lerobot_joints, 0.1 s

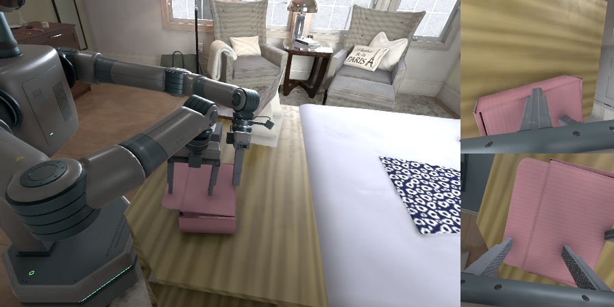R joints 94 40 -91 101 101 -95 -34, 572 -204 99, -13 1 -99, 99 8 -13, 106. L joints 83 -2 -74 50 94 -81 49, 711 -143 80, -7 -43 -90, 0 -90 43, 0. Torso joints 445. Base. Camera 657 -763 641, 4 81 -59, 100 -2 4
{"right_j1.pos": 94.1, "right_j2.pos": 40.0, "right_j3.pos": -90.6, "right_j4.pos": 100.6, "right_j5.pos": 100.8, "right_j6.pos": -94.7, "right_j7.pos": -33.9, "right_grip.pos": 83, "left_j1.pos": 83.1, "left_j2.pos": -1.6, "left_j3.pos": -74.3, "left_j4.pos": 50.4, "left_j5.pos": 93.7, "left_j6.pos": -81.3, "left_j7.pos": 49.2, "left_grip.pos": 0, "t1.pos": 445.3, "forward.pos": 0.0, "left.pos": 0.0, "turn_left.pos": 0.0}

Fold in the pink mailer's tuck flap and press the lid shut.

{"right_j1.pos": 94.2, "right_j2.pos": 38.8, "right_j3.pos": -90.4, "right_j4.pos": 105.3, "right_j5.pos": 98.1, "right_j6.pos": -91.9, "right_j7.pos": -23.7, "right_grip.pos": 83, "left_j1.pos": 82.5, "left_j2.pos": -1.8, "left_j3.pos": -74.7, "left_j4.pos": 50.1, "left_j5.pos": 93.3, "left_j6.pos": -80.9, "left_j7.pos": 49.0, "left_grip.pos": 0, "t1.pos": 444.7, "forward.pos": 0.1, "left.pos": 0.2, "turn_left.pos": 0.0}
